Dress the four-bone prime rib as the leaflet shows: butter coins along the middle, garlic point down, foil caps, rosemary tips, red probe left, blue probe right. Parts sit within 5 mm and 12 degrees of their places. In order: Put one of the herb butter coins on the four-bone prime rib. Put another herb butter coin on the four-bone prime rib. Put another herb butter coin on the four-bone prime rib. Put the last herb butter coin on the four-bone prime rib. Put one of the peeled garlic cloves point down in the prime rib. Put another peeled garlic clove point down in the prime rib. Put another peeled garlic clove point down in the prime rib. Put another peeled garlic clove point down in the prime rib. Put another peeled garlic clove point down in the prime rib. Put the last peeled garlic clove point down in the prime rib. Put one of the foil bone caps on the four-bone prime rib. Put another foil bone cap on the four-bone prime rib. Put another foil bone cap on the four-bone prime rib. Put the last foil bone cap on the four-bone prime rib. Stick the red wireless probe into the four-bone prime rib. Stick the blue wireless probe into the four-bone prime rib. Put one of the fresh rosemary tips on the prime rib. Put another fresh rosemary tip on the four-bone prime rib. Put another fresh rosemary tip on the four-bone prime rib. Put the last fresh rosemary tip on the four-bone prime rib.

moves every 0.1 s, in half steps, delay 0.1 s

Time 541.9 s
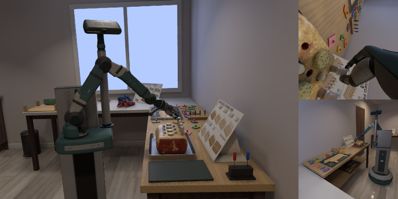C511 R546599595569565468542500591010t515530624i516565625m506544571e435506561

Rt500497500i500504500m500500501
Rt500495500i500505500
Rt500494500i500506500m500500501
Ri499503500m500500502
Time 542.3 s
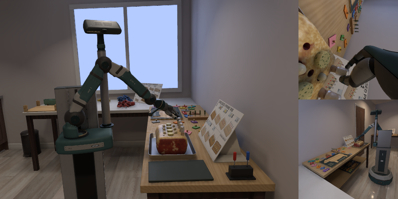C511 R546599595569565468542500591016t515526625i516569625m506544571e435506561

Rt500498500
hold
Ri500499500m500500501
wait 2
R500488500m500500501
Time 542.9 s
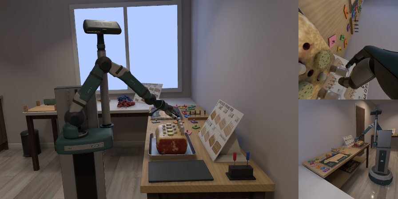C511 R546599595569565468542500591019t515523625i515571625m506544574e435506561

R500474500t500502500i500498500
R501458494501502498500t500501500i500499500
R507450483500504500500
R520464452500510500500
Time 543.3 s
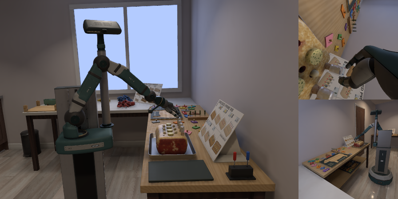C511 R547591593569564467543500590018t515524625i515570626m506544574e432504560

R536484419500516500500
R543498401500518500500
R544502399498518499500
R543502401499518497500
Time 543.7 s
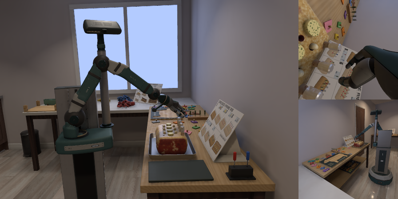C511 R555589574565564459554500584018t515524625i515570626m506544574e435505555

R542506400499518497500
R544508396498518499500
R544508396498518499500
R543508398498518499500
